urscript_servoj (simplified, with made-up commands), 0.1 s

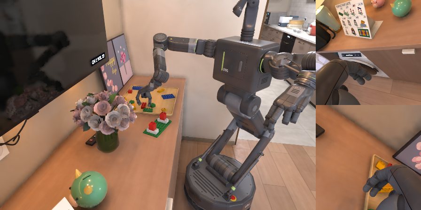R joints 100 49 -122 111 -128 84 -55, 468 -305 113, 1 -1 -100, 59 -81 1, 46, tips 15 16 125, 23 77 126, 6 77 126, -10 41 65, -21 39 59. L joints 57 103 -38 124 90 -66 28, 360 420 328, 0 -1 -100, -100 0 0, 77, tips 15 0 124, 24 -93 126, 6 -93 125, -10 -40 66, -21 -39 60. Torso joints 298. Base. Camera 983 671 692, -47 -75 -47, -84 54 0
right: servoj([1.7502, 0.8516, -2.1242, 1.9427, -2.2318, 1.4693, -0.9513])
right: rq_move(134)
right: set_thumb([0.015, 0.016, 0.125])
right: set_index([0.023, 0.077, 0.126])
right: set_middle([0.006, 0.077, 0.126])
right: set_ring([-0.010, 0.041, 0.065])
right: set_little([-0.021, 0.039, 0.059])
left: servoj([0.9871, 1.8044, -0.6667, 2.1613, 1.5673, -1.1521, 0.4833])
left: rq_move(49)
left: set_thumb([0.015, 0.000, 0.124])
left: set_index([0.024, -0.093, 0.126])
left: set_middle([0.006, -0.093, 0.125])
left: set_ring([-0.010, -0.040, 0.066])
left: set_little([-0.021, -0.039, 0.060])
set_torso([0.298])
set_base([0.000, 0.000, 0.0000])

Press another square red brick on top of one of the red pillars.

right: servoj([1.7814, 1.0329, -2.1694, 1.9779, -2.3150, 1.3754, -1.0907])
right: set_ring([-0.010, 0.040, 0.065])
right: set_little([-0.021, 0.039, 0.060])
left: servoj([0.9869, 1.8041, -0.6659, 2.1620, 1.5662, -1.1535, 0.4840])
left: rq_move(50)
left: set_ring([-0.010, -0.040, 0.065])
left: set_little([-0.021, -0.040, 0.059])
set_base([0.000, 0.000, 0.0002])
